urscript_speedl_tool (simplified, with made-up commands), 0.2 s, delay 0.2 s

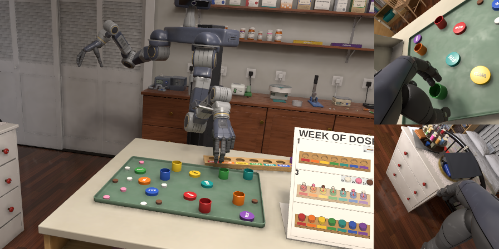R -523 190 1760, 0 100 0, -94 0 -35, 96, tips 15 -12 123, 21 106 124, 4 106 125, -13 107 122, -28 104 102. L 139 415 1074, 0 100 0, -8 0 100, 48, tips 15 -15 124, 23 -78 126, 6 -78 125, -10 -40 66, -22 -39 60. Base. Camera 1290, 2 27 96, 100 -7 0

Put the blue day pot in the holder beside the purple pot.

right: speedl(in_tool([0.000, 0.000, 0.000, 0.00, 0.00, 0.00]), a=5)
right: rq_move(0)
right: set_thumb([0.000, 0.000, 0.000])
right: set_index([0.000, 0.000, 0.000])
right: set_middle([0.000, 0.000, 0.000])
right: set_ring([0.000, 0.000, 0.000])
right: set_little([0.000, 0.000, 0.000])
left: speedl(in_tool([0.227, -0.064, 0.003, 0.00, 0.00, 0.00]), a=5)
left: rq_move(127)
left: set_thumb([0.000, 0.000, 0.000])
left: set_index([0.000, 0.000, 0.000])
left: set_middle([0.000, 0.000, 0.000])
left: set_ring([0.000, 0.000, 0.000])
left: set_little([0.000, 0.000, 0.000])
set_base([0.000, 0.000, 0.00])
